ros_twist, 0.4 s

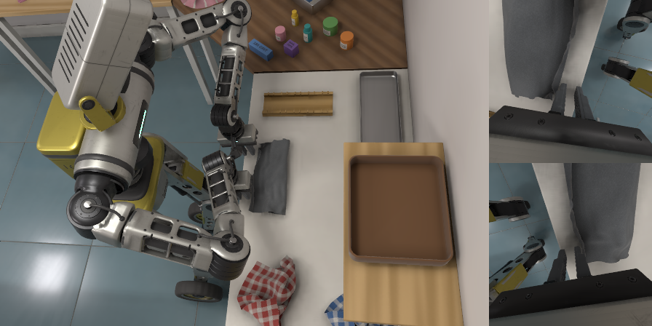R 281 -8 25, 17 0 -99, 99 -1 17, 17. L 282 142 25, 17 0 -99, -99 1 -17, 17. Base. Camera 549 -502 1222, -20 44 -88, 98 10 -17

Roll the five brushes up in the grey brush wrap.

right_twist: {linear: {x: -0.008, y: -0.017, z: 0.060}, angular: {x: 0.01, y: 0.20, z: 0.00}}
right_gripper: {position: 0.020}
left_twist: {linear: {x: -0.006, y: -0.010, z: 0.060}, angular: {x: 0.00, y: 0.22, z: 0.18}}
left_gripper: {position: 0.024}
cmd_vel: {linear: {x: 0.000, y: 0.000}, angular: {z: 0.000}}
